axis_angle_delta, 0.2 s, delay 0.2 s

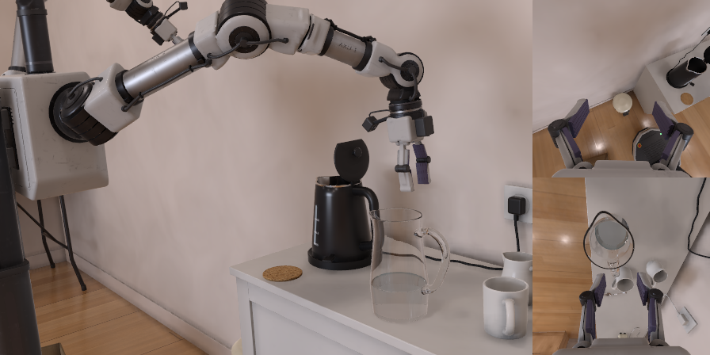R 543 -688 1079, 6 -8 -99, 99 14 5, 50. L 598 231 1351, 61 -30 -73, -44 -90 0, 96. Camera -403 -1496 1361, 57 79 -20, 80 -60 -7

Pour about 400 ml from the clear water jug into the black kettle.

right position: -0.4 -3.7 -5.3; rotation: -0.91 0.06 0.41 12.8
left rotation: -0.74 -0.67 0.05 0.1
